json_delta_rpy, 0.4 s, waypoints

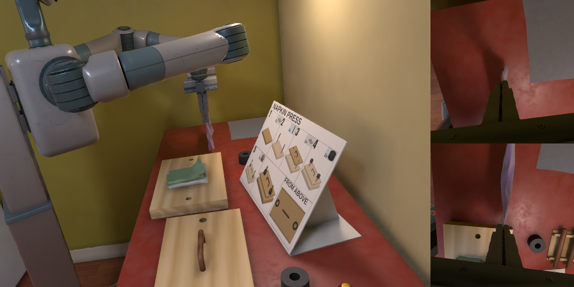R 567 17 169, -1 0 -100, 83 -56 0, 2. L 687 211 169, -1 0 -100, 85 -52 -1, 2. Base. Camera -67 -1121 565, 47 81 -36, 83 -54 -14

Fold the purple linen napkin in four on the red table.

{"right": {"position": {"x": 18.7, "y": -11.8, "z": -10.0}, "rotation": {"roll": 0.0, "pitch": -0.4, "yaw": -0.8}, "grip": 0.00}, "left": {"position": {"x": 18.9, "y": -11.6, "z": -9.6}, "rotation": {"roll": 0.0, "pitch": -0.3, "yaw": 0.0}, "grip": 0.00}, "base": {"forward": 0.1, "left": 0.1, "turn_left": 0.0}}
